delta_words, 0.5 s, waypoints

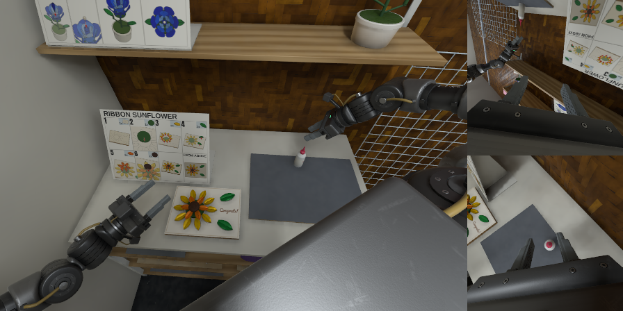R 291 567 563, -50 82 29, 49 -1 87, 46. L -222 544 300, 66 -7 75, -75 0 66, 66. Base. Head -29 51. Camera 775, 0 78 62, 100 0 0

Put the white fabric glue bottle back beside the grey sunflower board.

done
